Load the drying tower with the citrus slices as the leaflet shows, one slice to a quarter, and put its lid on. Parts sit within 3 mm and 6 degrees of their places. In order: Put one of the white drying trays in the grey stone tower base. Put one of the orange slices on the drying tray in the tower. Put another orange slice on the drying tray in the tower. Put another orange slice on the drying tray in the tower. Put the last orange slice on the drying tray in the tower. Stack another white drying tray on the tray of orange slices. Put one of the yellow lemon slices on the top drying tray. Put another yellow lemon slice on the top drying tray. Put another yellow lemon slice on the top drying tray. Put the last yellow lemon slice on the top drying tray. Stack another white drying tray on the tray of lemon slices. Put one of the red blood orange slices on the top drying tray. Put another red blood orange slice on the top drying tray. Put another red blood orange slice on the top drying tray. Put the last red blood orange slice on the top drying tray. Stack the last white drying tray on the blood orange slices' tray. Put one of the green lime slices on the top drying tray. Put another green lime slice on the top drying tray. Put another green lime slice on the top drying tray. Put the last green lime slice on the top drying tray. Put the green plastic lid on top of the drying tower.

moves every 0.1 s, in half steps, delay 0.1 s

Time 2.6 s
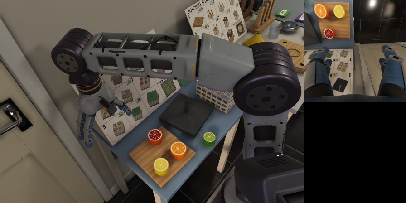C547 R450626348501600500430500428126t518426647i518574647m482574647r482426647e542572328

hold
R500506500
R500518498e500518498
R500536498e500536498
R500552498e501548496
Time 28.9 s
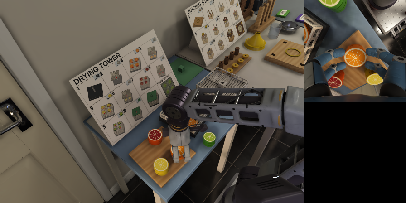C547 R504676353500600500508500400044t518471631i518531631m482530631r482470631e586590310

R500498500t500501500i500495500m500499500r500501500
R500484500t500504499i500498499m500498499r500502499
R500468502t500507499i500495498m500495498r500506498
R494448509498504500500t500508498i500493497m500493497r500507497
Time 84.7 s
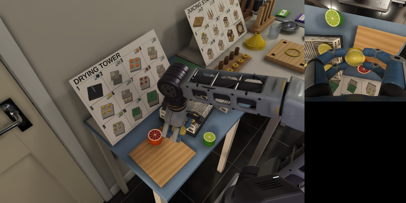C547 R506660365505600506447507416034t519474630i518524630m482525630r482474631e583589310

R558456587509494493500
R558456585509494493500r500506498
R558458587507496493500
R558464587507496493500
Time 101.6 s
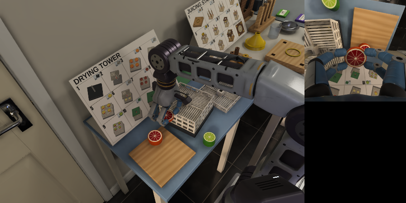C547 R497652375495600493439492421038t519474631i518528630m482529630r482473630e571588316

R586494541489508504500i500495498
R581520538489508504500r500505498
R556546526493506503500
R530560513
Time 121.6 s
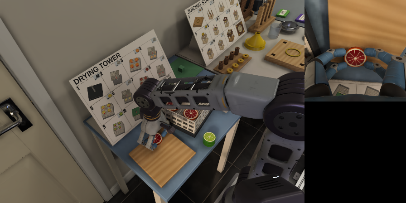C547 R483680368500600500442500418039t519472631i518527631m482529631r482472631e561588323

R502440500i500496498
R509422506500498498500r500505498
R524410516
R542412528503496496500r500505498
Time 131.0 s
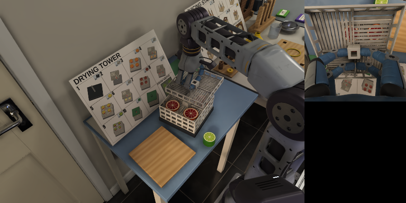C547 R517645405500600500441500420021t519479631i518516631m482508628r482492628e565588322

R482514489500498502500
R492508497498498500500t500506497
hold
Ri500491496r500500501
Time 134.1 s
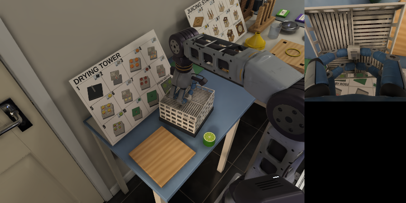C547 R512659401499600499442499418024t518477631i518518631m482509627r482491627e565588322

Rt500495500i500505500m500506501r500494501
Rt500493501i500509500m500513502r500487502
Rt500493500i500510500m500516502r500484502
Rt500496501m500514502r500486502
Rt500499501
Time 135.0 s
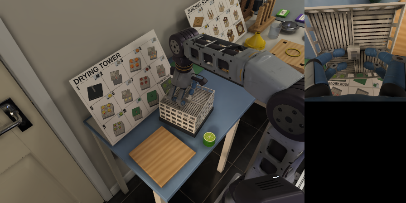C547 R512659401499600499442499418043t518470632i518529631m482528630r482472630e565588322

R506456491
R514440480
R526442458
R540462432
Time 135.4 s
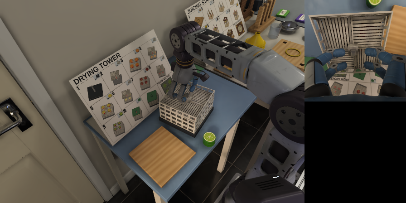C547 R513653400499600499442499418042t518471631i518529631m482528630r482472630e566588320

R552486414
R557500406500500498500
R556512408
R554522410
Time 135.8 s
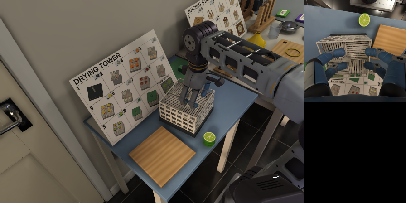C547 R523647384499600500442499418042t518471631i518529631m482528630r482472630e577589305

R546542421
R537566437
R523582461
R511584482
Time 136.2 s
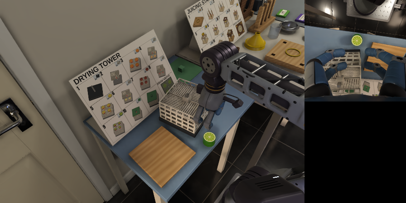C547 R532655368499600500442500418042t518471631i518529631m482528630r482472630e588594290

R503570494
R500552500
R500530500
hold
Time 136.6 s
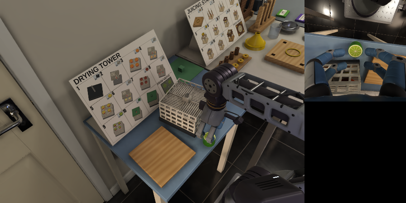C547 R534668365500600500442500418042t518471631i518529631m482528630r482472630e589595288

hold
hold
R500500500
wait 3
R500518500t500501500i500499500m500499500r500501500
R500534498
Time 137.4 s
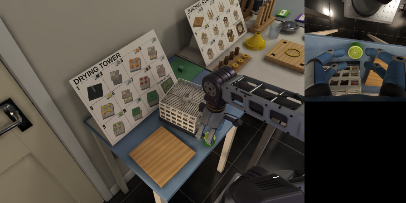C547 R534671365500600500442500418042t518471631i518529631m482528630r482472630e589595289

R500538498t500501500
R500526498
R500516500
hold
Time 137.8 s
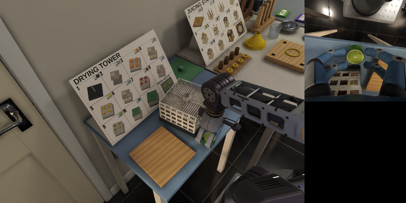C547 R534677365500600500442500418040t518472631i518528631m482527630r482472630e588595289

hold
hold
Rt500503500i500496500m500497500r500503500
Rt500507500i500495500m500495500r500505500
R500502500t500509500i500495500
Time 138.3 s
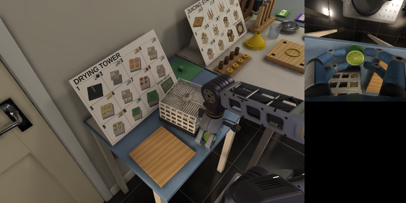C547 R534678365500600500442500418039t518473631i518527631m482527630r482473630e588595289

Rt500503500i500495500m500495500r500505500
Rt500496500i500495500m500499500r500505500
R500498500t500497499i500499500r500501500
R500484500t500500499i500496498m500497498r500504498
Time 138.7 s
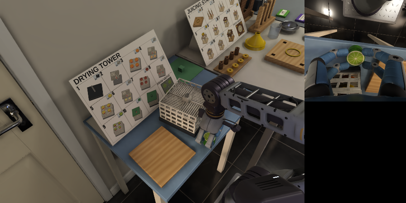C547 R534678365500600500442500418029t518477631i518522631m482524631r482477631e588595290

R500468500t500503498i500494497m500494497r500506497
R500444500t500503499i500495497m500495498
R500426500
R497408506
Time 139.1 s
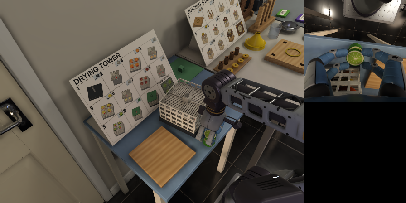C547 R534672365500600500442500418029t518477630i518521630m482523630r482477631e589595289

R490402512496502501500
R476410532491506505500r500505498
R460428554487510506500
R447456572484512509500
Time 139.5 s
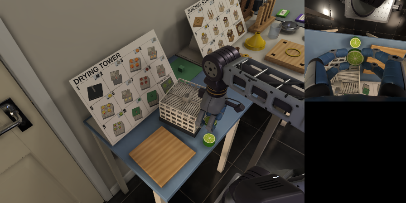C547 R532653368498600498441497419028t518477630i518521630m482522630r482478631e586594291

R442482579482512511500
R452516567484512509500
R465540549489508506500
R482544523495504505500
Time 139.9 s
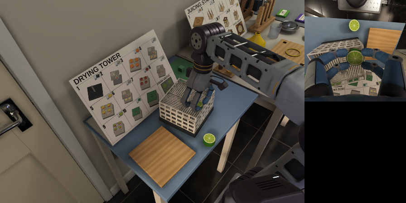C547 R522647380492599488436485425028t518477630i518521630m482522630r482478631e574589307

R492536511
R500518502
R500508500
hold
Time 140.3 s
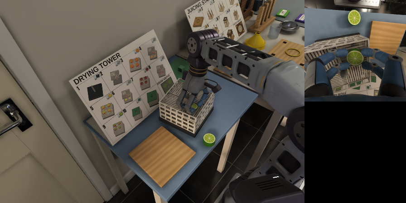C547 R519655385489598484434481427028t518477630i518521630m482522630r482478631e571588311

R500500500
hold
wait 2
R500504500t500501499i500498499m500498499r500503499
R500510500t500499500i500499500m500499500r500501500
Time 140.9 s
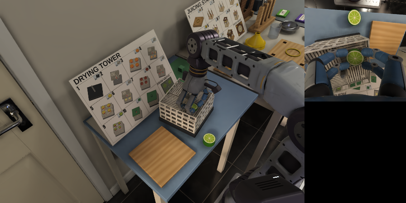C547 R519656385489598485434481427028t518477630i518521630m482522630r482478631e571588311

R500510500i500501500m500501500r500499500
R500508500t500499500
Rt500499500i500502500m500502500r500498500
Rt500498500i500504500m500503500r500497500
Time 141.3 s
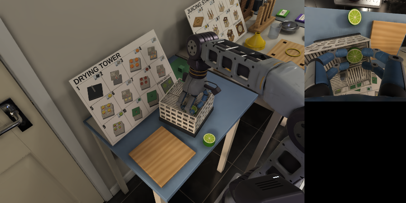C547 R519657385489598485434481427030t518476630i518522630m482523630r482477631e571588311

Rt500497500i500505500m500504500r500496500
hold
Ri500503500
R500490498t500499501m500501501
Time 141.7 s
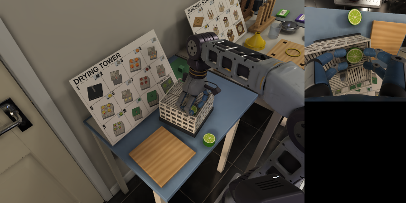C547 R519657385489598485434481427037t518473630i518526630m482527630r482473631e571588311

R500474498
R511460486503498496500
R526454466507496495500
R543466440514490492500
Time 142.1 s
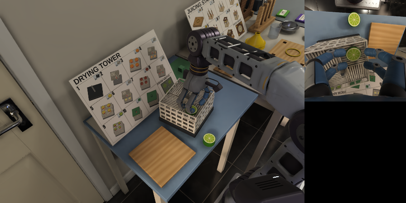C547 R519653384490598485434482427039t518472631i518528630m482528631r482473631e572588310

R556494422518486489500
R558532423518486487500
R548566435514490490500
R532586459509494493500
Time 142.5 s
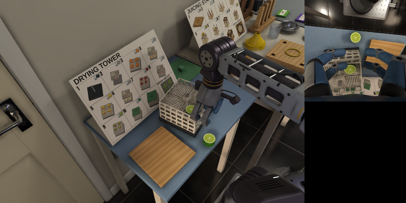C547 R531653369498600497440496420039t518472631i518528630m482528631r482473631e584593294

R516588478505496497500
R505576493
R500556498
R500532500
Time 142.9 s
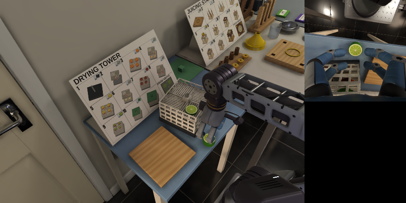C547 R534669365500600500442500418039t518472631i518528630m482528631r482473631e589595288

R500514502
hold
R500500500
hold
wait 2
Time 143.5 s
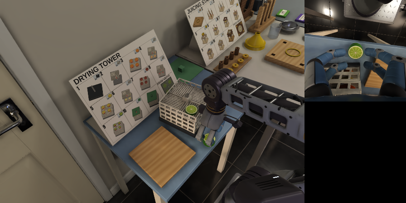C547 R534672365500600500442500418039t518472631i518528630m482528631r482473631e589595289

hold
R498518500
R498534498
R498540498
R500528498
R500516500
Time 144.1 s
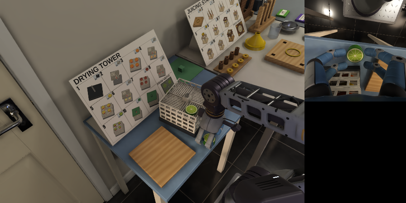C547 R534677365500600500442500418039t518472631i518528630m482528631r482473631e589595290

hold
hold
hold
R500500500t500505500i500497501m500496500r500504500
R500502500t500506500i500493501m500495500r500505500
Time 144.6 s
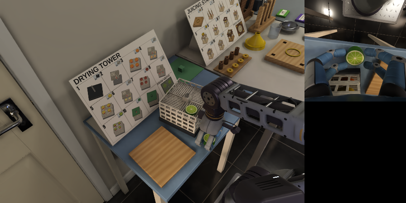C547 R534680365500600500442500418039t518472631i518528630m482528631r482473631e588595290

Ri500495500m500495500r500505500
Ri500494500m500495500r500505500
Rt500497499i500498499m500499499r500501499
R500498500t500499499i500496498m500496498r500504498
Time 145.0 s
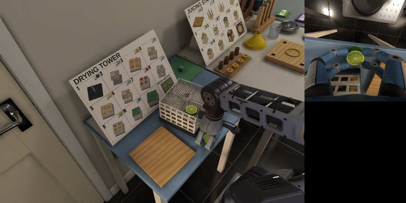C547 R534680365500600500442500418029t518477631i518522631m482523631r482477631e588595290

R500484500t500501498i500494497m500494497r500506497
R500466500t500502499
R500442500i500495498
R500424500i500496499m500496499
